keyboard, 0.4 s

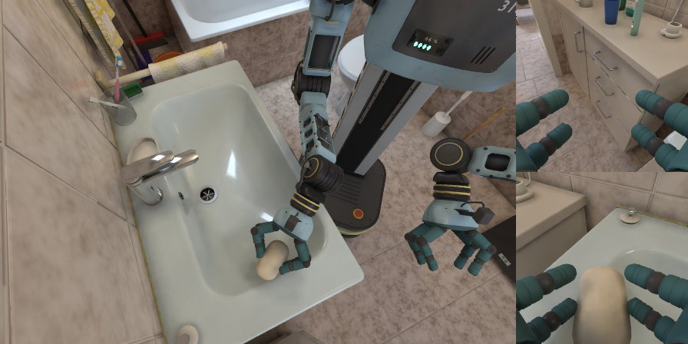R 29 590 75, -49 45 -75, -84 0 54, 39, tips 19 -29 115, 19 26 114, -19 31 115, -19 -31 115. L 370 538 60, -10 41 -91, -99 -1 10, 57, tips 19 37 119, 19 -37 119, -19 -37 119, -19 37 119. Camera 651, 0 89 45, 100 -1 0

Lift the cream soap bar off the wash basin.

R> d85 f1 s15 q16 L> x1
